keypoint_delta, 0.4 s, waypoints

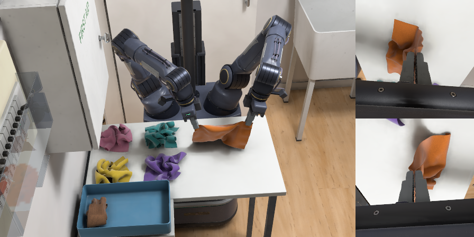R 9 1144 1253, 25 97 1, -3 0 100, 2. L 210 1143 1259, -25 97 -1, 3 0 -100, 2. Base. Camera 2169, -3 66 75, 100 5 0

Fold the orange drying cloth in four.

R501537463499501504499501495 L501537463501500504501500495 B500500500
